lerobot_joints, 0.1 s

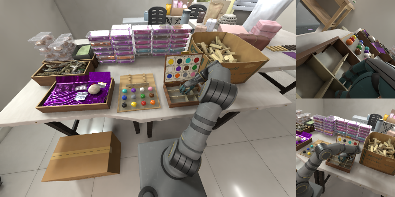R joints 37 32 -1 78 34 97 -130, 425 -158 30, 0 11 -99, 2 99 11, 12, tips 13 27 104, 20 52 106, 6 52 105. Torso joints 309. Base. Camera 15 148 525, 62 -9 -78, -14 -99 0
{"j1.pos": 36.6, "j2.pos": 32.2, "j3.pos": -0.5, "j4.pos": 78.5, "j5.pos": 34.0, "j6.pos": 96.9, "j7.pos": -130.2, "grip.pos": 15, "thumb_x.pos": 12.6, "thumb_y.pos": 27.3, "thumb_z.pos": 103.9, "index_x.pos": 19.9, "index_y.pos": 51.6, "index_z.pos": 105.6, "middle_x.pos": 5.7, "middle_y.pos": 51.8, "middle_z.pos": 105.3, "t1.pos": 308.8, "forward.pos": 0.0, "left.pos": 0.0, "turn_left.pos": 0.0}

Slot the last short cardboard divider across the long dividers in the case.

{"j1.pos": 36.6, "j2.pos": 31.5, "j3.pos": -0.4, "j4.pos": 77.9, "j5.pos": 34.1, "j6.pos": 97.9, "j7.pos": -129.4, "grip.pos": 15, "thumb_x.pos": 12.6, "thumb_y.pos": 27.4, "thumb_z.pos": 104.4, "index_x.pos": 20.0, "index_y.pos": 51.6, "index_z.pos": 105.7, "middle_x.pos": 5.8, "middle_y.pos": 51.7, "middle_z.pos": 105.3, "t1.pos": 308.9, "forward.pos": 0.0, "left.pos": 0.0, "turn_left.pos": 0.0}
